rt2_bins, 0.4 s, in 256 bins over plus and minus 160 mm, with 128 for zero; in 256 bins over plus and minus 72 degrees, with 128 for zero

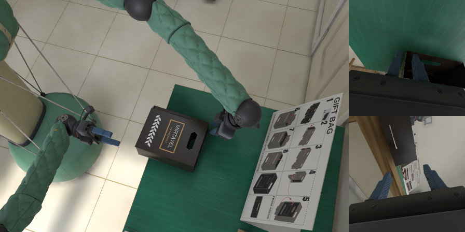R 571 -140 827, 98 -7 17, -17 2 99, 70. L 921 -10 844, -43 2 -90, -7 -100 1, 24. Base. Camera 946 -470 1969, -14 38 -91, 96 27 -4

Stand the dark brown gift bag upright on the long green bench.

0 128 128 128 128 128 128 92 126 128 126 128 128 128 199 128 128 128
